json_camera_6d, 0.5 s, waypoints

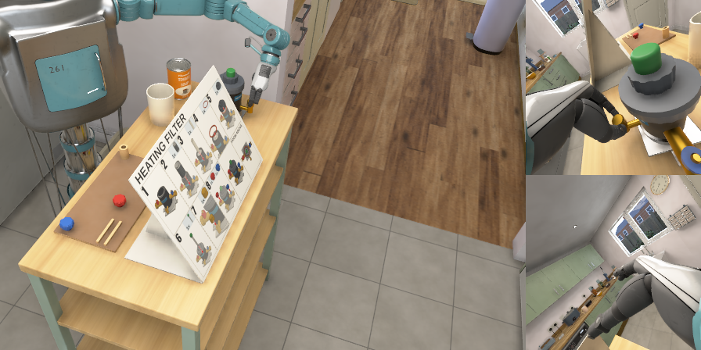R -716 -274 1050, 99 17 2, -9 59 -81, 96, tips 15 -12 123, 21 106 124, 4 106 125. L -39 -247 1735, -30 66 69, 10 -70 71, 10, tips 16 -28 124, 16 -62 125, 6 -44 71. Base. Camera 1126, 8 -71 -70
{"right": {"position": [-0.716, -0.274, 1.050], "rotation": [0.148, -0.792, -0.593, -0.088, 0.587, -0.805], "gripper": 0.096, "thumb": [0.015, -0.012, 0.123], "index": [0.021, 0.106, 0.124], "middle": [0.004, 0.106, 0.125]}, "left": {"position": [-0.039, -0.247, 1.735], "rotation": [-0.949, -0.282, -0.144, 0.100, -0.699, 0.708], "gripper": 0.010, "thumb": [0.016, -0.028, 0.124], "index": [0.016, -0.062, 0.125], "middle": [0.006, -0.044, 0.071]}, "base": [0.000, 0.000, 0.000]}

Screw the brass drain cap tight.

{"right": {"position": [-0.716, -0.274, 1.050], "rotation": [0.148, -0.791, -0.593, -0.087, 0.587, -0.805], "gripper": 0.096, "thumb": [0.015, -0.012, 0.123], "index": [0.021, 0.106, 0.124], "middle": [0.004, 0.106, 0.125]}, "left": {"position": [-0.041, -0.247, 1.733], "rotation": [-0.705, -0.659, 0.262, 0.666, -0.490, 0.562], "gripper": 0.010, "thumb": [0.016, -0.027, 0.124], "index": [0.017, -0.063, 0.125], "middle": [0.006, -0.044, 0.071]}, "base": [0.000, 0.000, 0.000]}
